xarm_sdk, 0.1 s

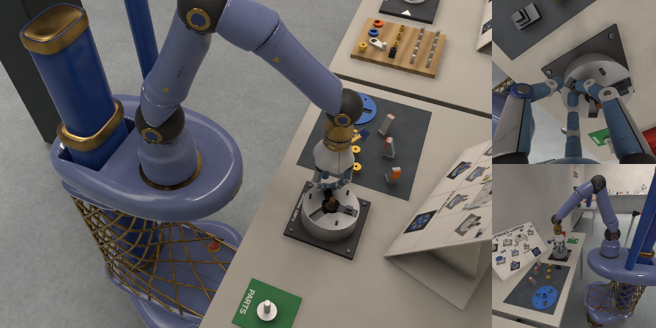R 448 84 934, 0 0 -100, 52 -86 0, 17, tips 0 -25 146, 11 4 148, -11 4 148. Base. Camera 550 -569 1817, -27 56 -78, 91 42 -2
arm.set_servo_cartesian([447.8, 84.1, 933.9, 179.9, 0.0, 31.1])
arm.set_gripper_position(100)
arm.move_thumb(0.0, -25.2, 146.1)
arm.move_index(11.0, 4.4, 148.4)
arm.move_middle(-11.2, 4.5, 148.2)
base.move(0.0, 0.0, 0.0)

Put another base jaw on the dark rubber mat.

arm.set_servo_cartesian([447.4, 85.1, 932.7, 180.0, 0.0, 31.1])
arm.set_gripper_position(10)
arm.move_thumb(0.0, -25.3, 146.2)
arm.move_index(-6.0, 1.4, 138.4)
arm.move_middle(5.8, 2.5, 139.1)
base.move(0.2, 0.0, 0.0)
